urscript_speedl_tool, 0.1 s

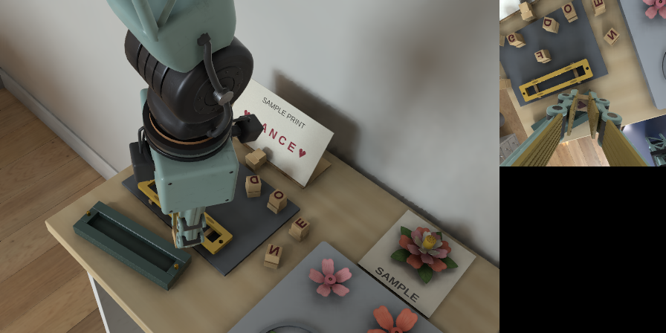R -47 629 428, -4 99 15, 29 16 -94, 19. Camera 727, 5 76 65, 100 -7 0

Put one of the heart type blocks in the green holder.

speedl(in_tool([-0.082, -0.063, 0.015, -0.10, 0.08, 0.61]), a=5)
rq_move(240)
